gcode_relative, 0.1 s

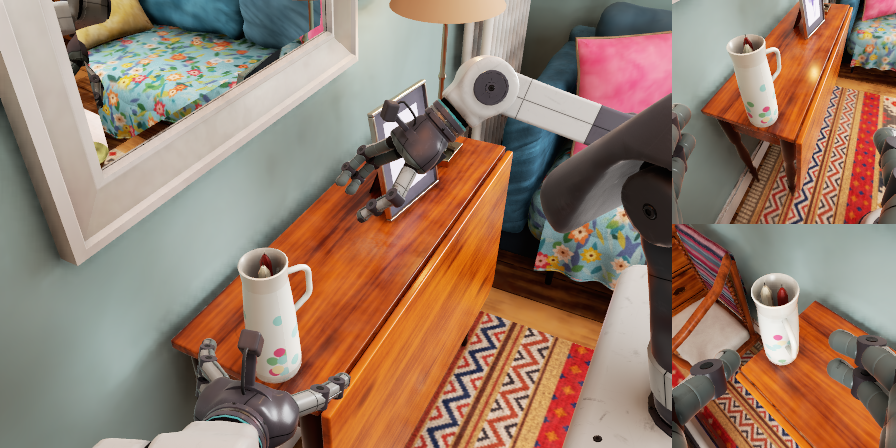R 551 -310 299, 56 56 -62, 71 -70 0, 63, tips 0 -41 145, 12 40 147, -12 39 146. L 486 3 281, 36 -80 -48, -93 -35 -11, 126, tips 0 75 145, 12 -74 147, -12 -74 147. Camera 184 349 809, 42 -68 -60, -86 -50 -3

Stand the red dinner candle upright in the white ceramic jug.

M2
